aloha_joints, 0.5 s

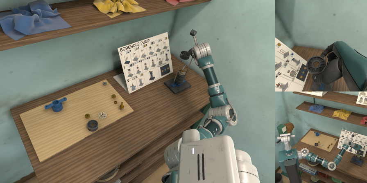R joints 110 131 -70 86 -140 80 -92, 29 -838 277, 46 -45 -77, -70 -71 -1, 35, tips 15 11 124, 15 76 125, 6 45 62, -11 43 56, -22 42 51. Torso joints 719. Base. Camera 226 129 886, 4 -69 -72, -98 -18 12
[1.929, 2.294, -1.225, 1.499, -2.446, 1.401, -1.607, 0.36, 0.015, 0.011, 0.124, 0.015, 0.076, 0.125, 0.006, 0.045, 0.062, -0.011, 0.043, 0.056, -0.022, 0.042, 0.051, 0.719, 0.000, 0.000, 0.000]

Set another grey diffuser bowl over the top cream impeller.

[1.930, 2.311, -1.217, 1.439, -2.445, 1.349, -1.655, 0.20, 0.015, 0.023, 0.123, 0.016, 0.065, 0.123, 0.006, 0.045, 0.062, -0.011, 0.044, 0.055, -0.022, 0.042, 0.052, 0.719, 0.000, 0.000, 0.000]
